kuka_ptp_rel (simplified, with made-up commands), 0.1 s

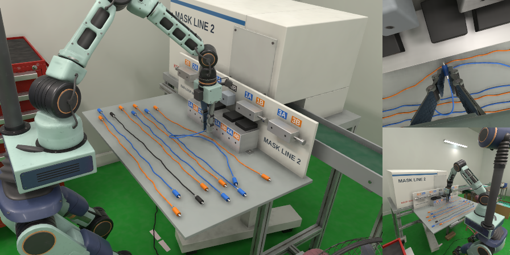R joints -26 40 -40 100 35 47 -32, 557 -30 57, 9 1 -100, 3 -100 0, 12. Torso joints 295. Base. Camera -151 -991 696, 48 73 -48, 85 -53 5

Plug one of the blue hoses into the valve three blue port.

PTP_REL {A1 0.22, A2 0.22, A3 0.11, A4 -0.27, A5 0.07, A6 0.08, A7 -0.06}
GRIP(0.3)
